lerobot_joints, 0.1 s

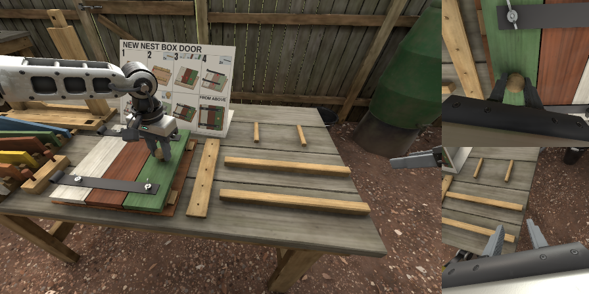R joints 31 73 -20 120 -100 70 6, 459 -295 161, 53 31 -79, 50 -86 -1, 44. L joints 102 52 -112 100 -85 76 -144, 458 259 68, 1 0 -100, 17 99 0, 32. Torso joints 315. Base. Head 12 42. Camera 122 18 435, 73 16 -67, 21 -98 0
{"right_j1.pos": 31.0, "right_j2.pos": 73.1, "right_j3.pos": -19.6, "right_j4.pos": 119.6, "right_j5.pos": -100.3, "right_j6.pos": 69.8, "right_j7.pos": 5.9, "right_grip.pos": 40, "left_j1.pos": 102.1, "left_j2.pos": 52.0, "left_j3.pos": -112.2, "left_j4.pos": 99.6, "left_j5.pos": -85.0, "left_j6.pos": 75.9, "left_j7.pos": -144.2, "left_grip.pos": 29, "t1.pos": 315.2, "forward.pos": 0.0, "left.pos": 0.0, "turn_left.pos": 0.0, "pan.pos": 12.1, "tilt.pos": 42.0}

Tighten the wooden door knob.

{"right_j1.pos": 30.9, "right_j2.pos": 73.1, "right_j3.pos": -19.6, "right_j4.pos": 119.6, "right_j5.pos": -100.3, "right_j6.pos": 69.7, "right_j7.pos": 5.8, "right_grip.pos": 40, "left_j1.pos": 101.7, "left_j2.pos": 51.8, "left_j3.pos": -111.7, "left_j4.pos": 99.5, "left_j5.pos": -85.3, "left_j6.pos": 76.5, "left_j7.pos": -155.0, "left_grip.pos": 19, "t1.pos": 315.2, "forward.pos": 0.1, "left.pos": 0.0, "turn_left.pos": 0.0, "pan.pos": 12.1, "tilt.pos": 42.0}
